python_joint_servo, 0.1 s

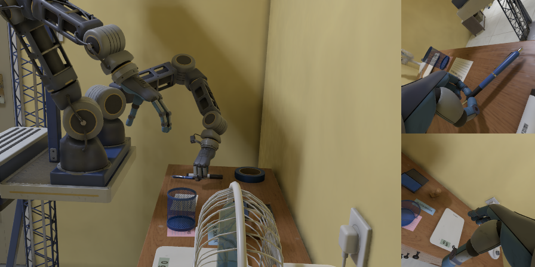R joints -18 -28 -59 130 -13 32 -21, 436 -388 1117, 0 0 -100, 96 -28 0, 81, tips 13 -10 103, 18 89 104, 3 90 105, -11 90 102. L joints 45 70 64 120 -41 35 -75, 561 19 821, 3 -3 -100, 36 93 -1, 0, tips 15 -29 90, 16 -46 91, 5 -37 53, -8 -36 48. Torso joints 528. Camera 575 -1346 1350, -1 97 -25, 100 2 4
right.servo_j([-0.310, -0.489, -1.036, 2.262, -0.221, 0.560, -0.361])
right.gripper.move(0.081)
right.move_thumb(0.013, -0.010, 0.103)
right.move_index(0.018, 0.089, 0.104)
right.move_middle(0.003, 0.090, 0.105)
right.move_ring(-0.011, 0.090, 0.102)
left.servo_j([0.792, 1.226, 1.112, 2.086, -0.715, 0.619, -1.307])
left.gripper.move(0.000)
left.move_thumb(0.015, -0.029, 0.090)
left.move_index(0.016, -0.046, 0.091)
left.move_middle(0.005, -0.037, 0.053)
left.move_ring(-0.008, -0.036, 0.048)
torso.move(0.528)

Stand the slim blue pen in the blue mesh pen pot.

left.servo_j([0.827, 1.197, 1.211, 2.133, -0.695, 0.605, -1.336])
left.move_thumb(0.015, -0.034, 0.088)
left.move_index(0.017, -0.042, 0.089)
left.move_middle(0.005, -0.038, 0.053)
